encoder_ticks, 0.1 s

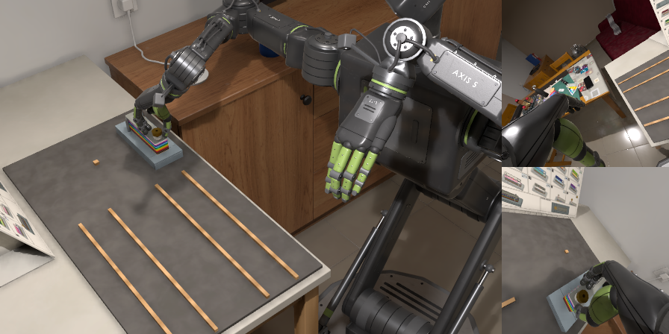R joints 99 105 -95 128 53 -97 91, 301 -531 931, -1 -1 -100, 32 -95 1, 36, tips 15 21 124, 24 72 125, 6 72 125, -10 40 65, -21 39 59. L joints 131 35 -79 115 99 -101 80, 366 91 1190, 0 0 -100, -100 0 0, 96, tips 15 12 123, 21 -106 124, 4 -106 125, -13 -107 122, -28 -104 102. Torso joints 360. Base. Camera 1082 577 1945, -53 -54 -65, -67 74 -6
3174,3242,962,3507,2646,949,3086,36,15,21,124,24,72,125,6,72,125,-10,40,65,-21,39,59,3536,2452,1155,3352,3170,897,2962,96,15,12,123,21,-106,124,4,-106,125,-13,-107,122,-28,-104,102,360,0,0,2048

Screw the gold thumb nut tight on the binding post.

3191,3317,961,3515,2669,1093,2857,36,15,22,124,24,72,125,6,72,125,-10,40,65,-21,39,59,3536,2451,1155,3352,3171,897,2962,96,15,12,123,21,-106,124,4,-106,125,-13,-107,122,-28,-104,102,360,0,0,2048
